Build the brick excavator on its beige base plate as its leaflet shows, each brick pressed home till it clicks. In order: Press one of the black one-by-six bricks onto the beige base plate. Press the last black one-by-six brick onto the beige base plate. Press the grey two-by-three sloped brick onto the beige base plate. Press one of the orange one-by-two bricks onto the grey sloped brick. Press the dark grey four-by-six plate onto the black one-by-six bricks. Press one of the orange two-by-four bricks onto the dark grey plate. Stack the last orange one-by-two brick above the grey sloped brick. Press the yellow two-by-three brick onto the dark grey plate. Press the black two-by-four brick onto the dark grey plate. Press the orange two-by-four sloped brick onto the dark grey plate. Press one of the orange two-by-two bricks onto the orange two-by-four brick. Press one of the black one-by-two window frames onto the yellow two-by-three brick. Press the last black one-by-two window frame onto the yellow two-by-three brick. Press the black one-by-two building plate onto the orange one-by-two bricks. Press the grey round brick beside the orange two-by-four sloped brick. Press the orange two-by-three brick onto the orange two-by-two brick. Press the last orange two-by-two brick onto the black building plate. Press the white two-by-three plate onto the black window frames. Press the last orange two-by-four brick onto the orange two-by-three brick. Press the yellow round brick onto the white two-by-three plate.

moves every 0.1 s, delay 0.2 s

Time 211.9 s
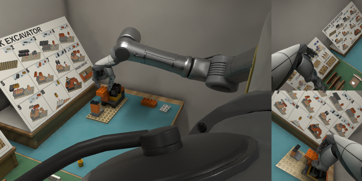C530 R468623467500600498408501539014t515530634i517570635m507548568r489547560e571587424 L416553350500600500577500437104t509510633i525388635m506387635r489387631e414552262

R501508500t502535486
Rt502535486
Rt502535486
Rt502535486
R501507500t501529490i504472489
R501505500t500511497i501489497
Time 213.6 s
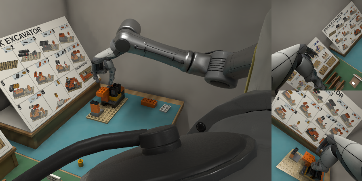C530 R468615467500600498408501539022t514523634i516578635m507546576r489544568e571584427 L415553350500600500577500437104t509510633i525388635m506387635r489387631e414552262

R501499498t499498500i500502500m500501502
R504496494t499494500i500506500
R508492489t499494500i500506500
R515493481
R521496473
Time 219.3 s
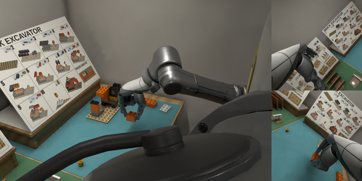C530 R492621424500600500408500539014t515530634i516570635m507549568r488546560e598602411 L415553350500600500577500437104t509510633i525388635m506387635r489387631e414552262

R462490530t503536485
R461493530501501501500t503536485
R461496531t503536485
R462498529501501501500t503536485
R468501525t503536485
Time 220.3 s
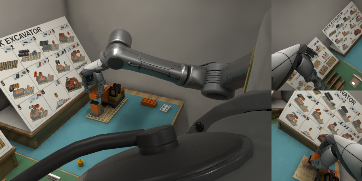C530 R461620449499600500409499542014t515529634i516570635m507549568r488546560e567592420 L415553350500600500577500437104t509510633i525388635m506387635r489387631e414552262

Rt503536485
R501500499t503536485
Rt503536485
Rt503536486
Rt503536486
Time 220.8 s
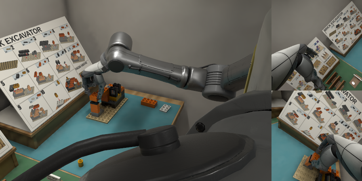C530 R461621449499600500409498542014t515529634i516570635m507549568r488546560e568593419 L415553350500600500577500437104t509510633i525388635m506387635r489387631e414552262

Rt503536485
Rt503536485
Rt503536485
R500500499500499500500t503536486
R500502499500497500500t503536486
R500502499t503536485
R501502500t502536485
R500501500t502536485
Rt502535486
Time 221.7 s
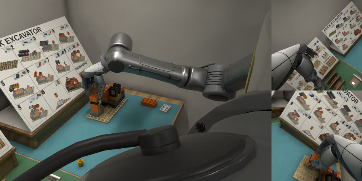C530 R460622449499600500408499539014t515529634i516570635m507549568r488546560e568593419 L415553350500600500577500437104t509510633i525388635m506387635r489387631e414552262

Rt502536486
R502501499t502536486
Rt502536485
R502501498t502535486
R501502499t502535486
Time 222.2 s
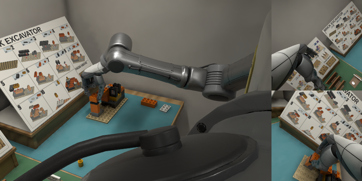C530 R460622449499600500408498539014t515530634i516570635m507549568r488546560e568593419 L415553350500600500577500437104t509510633i525388635m506387635r489387631e414552262

Rt502535486
R500504499t502535486
R501507499t502535486
R501509499t502536486
R501510500t502536486
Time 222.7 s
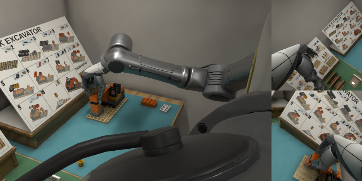C530 R460622449498600501408498539014t515529634i516570635m507549568r488546560e568593419 L416553349500600500577500437104t509510633i525388635m506387635r489387631e414552262

Rt502536485
R501507500t502536485
Rt502535486
Rt502536486
Rt501529490i505471489
R501505500t500512497i502489497
R501502500t500499500i500501500
R501500500
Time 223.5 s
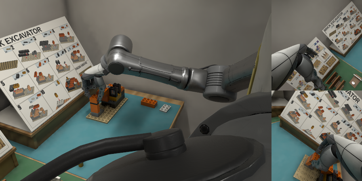C530 R460623449498600501408498539014t515529634i516570635m507549568r488546560e568593419 L416553349500600500577500437104t509510633i525388635m506387635r489387631e415552262

R501499500
R501492499t500500499i500501500
R501485499t500499500i500502500
R501479499t499494500i500507500m500499503r500499503
R501478499m500499506r501498506
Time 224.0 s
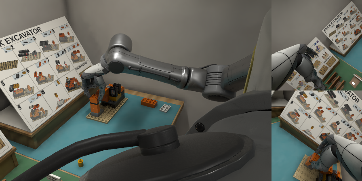C530 R460620449499600500408498539018t515527633i516573635m507549568r488546560e568592420 L415553350500600500577500437104t509510633i525388635m506387635r489387631e414552262

R501485499t499496500m500499506r501497507
R501493500t500499500m499500507r501498507
R501498500m499500506
Rm500500505r500500503
hold
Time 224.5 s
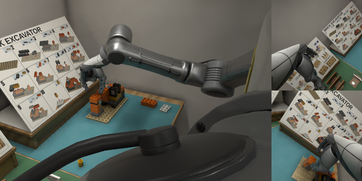C530 R461614449498600500408498539026t514521634i516580635m507547577r490543569e567590421 L415553350500600500577500437104t509510633i525388635m506387635r489387631e414551262

Rm500500502
Rt500500501i500501501r500500501
Rt499494502i500508502
Rt497483502i500517502
Rt496475500i500527499
Rt496476497i500523497
hold
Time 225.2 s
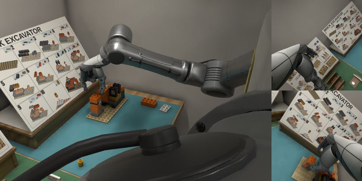C530 R461614449499600500408499539044t512510636i516593637m507547580r489543571e567590421 L415553350500600500577500437104t509510633i525388635m506387635r489387631e414552262

hold
hold
hold
R502496500500502500500t501505501i500499500
R503493500499505500500t501509501i500495500
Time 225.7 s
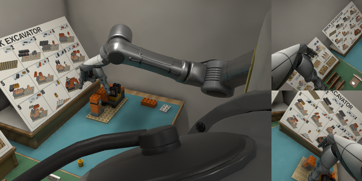C530 R461614449499600500408499539071t509490633i516609635m507547580r489543571e567590421 L415553350500600500577500437104t509510633i525388635m506387635r489387631e414552262

R506494500499509500500t502511501i500493500
R511496501499512500500t502511500i500495499
R517497502499515501500t502511497i500496498
R522498503499517501500t502511494i500495499
R525499504500518500500t502510491i500493496e511508496
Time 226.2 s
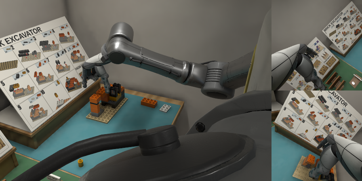C530 R464612450498600499415499553053t511504634i516599636m507547580r489543571e569593420 L415553350500600500577500437104t509510633i525388635m506387635r489387631e414552262

R526499504500518500500t502509491i500491493
R527499504499518500500t502510494i500490490
R529501505499518500500t501508497i500491492
R530501505499518500500i501490495
R530501505500517501500t499497503i500498501
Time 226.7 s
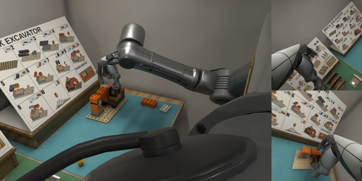C530 R477612452496600498437499578029t515521623i516585627m507547580r489543571e576598416 L415553350500600500577500437104t509510633i525388635m506387635r489387631e414552262

R530502505500517501500t500506500i502490497m500500497r500501498
R530503505499518500500t499495500i500498499m500499500r500501500
R530504505499518500500t500499498i500500499m500500501
R531505504500518500500t500498499i499503501r500500501
R531505504500518500500t501502499
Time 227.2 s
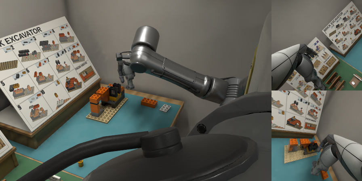C530 R493613455493600499466499594022t515522623i517575623m507547579r489544571e583603411 L415553350500600500577500437104t509510633i525388635m506387635r489387631e414552262

R531505505500518500500t500506499i501494499m500500499e510506492
R530507505500518500500t501513497i502486495m500500497r500500497e510506492
R530508505500518500500t500501500i500499500m500499500r500499500e509507491
R529510504500518501500i499506502m500500501e507508489
R529511504500518501500r500500502e507508489
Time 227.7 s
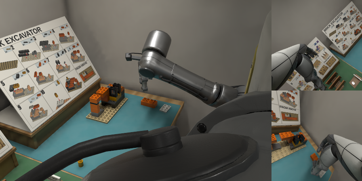C530 R509617458491600501499499600012t516530621i518569621m507547578r489544570e590607406 L416553350500600500577500437104t509510633i525388635m506387635r489387631e414552262

R528512504500518500500
R526514504500518500500
R524517503501518500500
R522521503501517500500
R517521502501515501500
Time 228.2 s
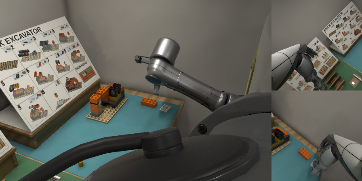C530 R524624460490599504532500595022t515524622i517577624m507547580r489544572e593612399 L416553350500600500577500437104t509510633i525388635m506387635r489387631e414552262

R511522501500513501500
R506519500500509500500
R502515499500505499500e498501497
R501509499
R501504500
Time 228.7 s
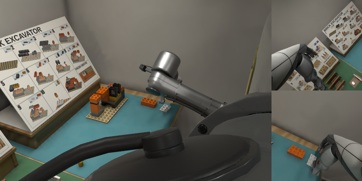C530 R531635462490599507553500585022t515524622i517577624m507547580r489544572e593615393 L415553350500600500577500437104t509510633i525388635m506387635r489387631e414552262

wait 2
R500499499
hold
R501500499
R501505499501500501500
R501511498
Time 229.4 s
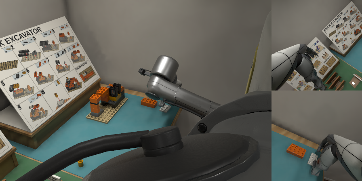C530 R531637462491599507553499584022t515524622i517577624m507547580r489544572e593615393 L415553350500600500577500437104t509510633i525388635m506387635r489387631e414552262

R501513498500501500500
R501511499
R500507499
R500504499
hold
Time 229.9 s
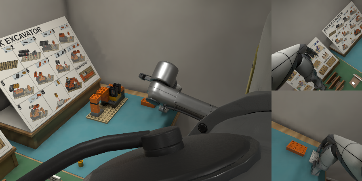C530 R531642461490599507554499584022t515524622i517577624m507547580r489544572e594617390 L415553350500600500577500437104t509510633i525388635m506387635r489387631e414552262

hold
hold
Rt501503500i501496499
Rt501505500i501494499
Ri501495500
Rt500504500i500496500
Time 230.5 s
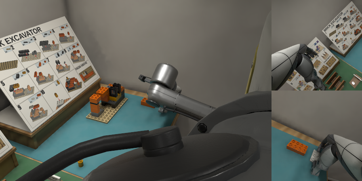C530 R531643461490599507554499584019t516526622i517575624m507547580r489544572e594617390 L415553350500600500577500437104t509510633i525388635m506387635r489387631e414552262

Rt500502499i500497499
Rt500508498i501492497m500500497r500500497
Rt501512497i502488495
Rt500508498i501493497m500500496r500500497
Rt500508498m500500497r500500497
